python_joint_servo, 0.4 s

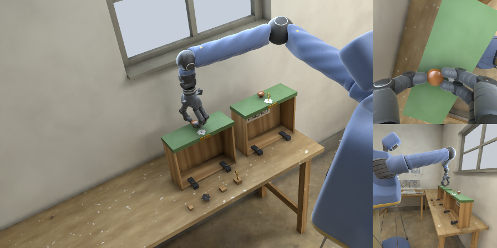R joints 110 9 -104 79 -83 21 -26, 847 69 301, 1 0 -100, -100 -7 -1, 26, tips 0 -27 158, 15 22 159, -15 22 160. Torso joints 623. Base. Camera -236 947 1268, 65 -50 -57, -68 -72 -15
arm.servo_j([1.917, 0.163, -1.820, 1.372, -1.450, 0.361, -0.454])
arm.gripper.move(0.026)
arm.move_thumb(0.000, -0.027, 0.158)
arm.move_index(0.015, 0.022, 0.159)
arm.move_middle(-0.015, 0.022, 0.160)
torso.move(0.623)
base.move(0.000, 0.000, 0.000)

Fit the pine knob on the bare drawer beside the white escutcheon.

arm.servo_j([1.910, 0.166, -1.810, 1.368, -1.463, 0.355, 0.327])
arm.gripper.move(0.011)
arm.move_thumb(0.000, -0.009, 0.149)
arm.move_index(0.015, 0.008, 0.153)
arm.move_middle(-0.015, 0.006, 0.152)
